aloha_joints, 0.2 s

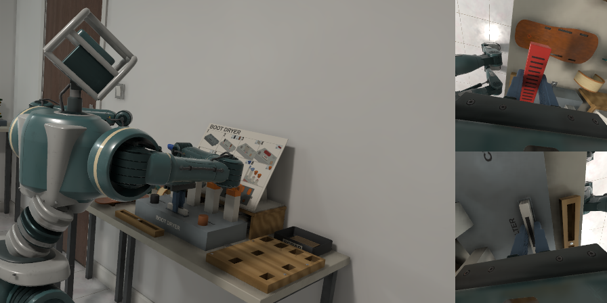R joints 84 15 -88 89 -96 91 -11, 452 -6 83, 0 -1 -100, -100 7 0, 13. L joints 105 65 -100 110 -82 92 -49, 419 301 157, -1 0 -100, 100 -7 -1, 27. Torso joints 304. Base. Camera -580 -1017 538, 78 61 -16, 63 -77 11
[1.835, 1.130, -1.743, 1.928, -1.434, 1.600, -0.850, 0.25, 1.469, 0.255, -1.531, 1.560, -1.671, 1.591, -0.197, 0.12, 0.304, 0.000, 0.000, 0.000]

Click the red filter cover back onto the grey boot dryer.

[1.834, 1.129, -1.743, 1.926, -1.435, 1.599, -0.851, 0.00, 1.463, 0.255, -1.532, 1.557, -1.668, 1.586, -0.200, 0.29, 0.304, 0.000, 0.000, 0.000]
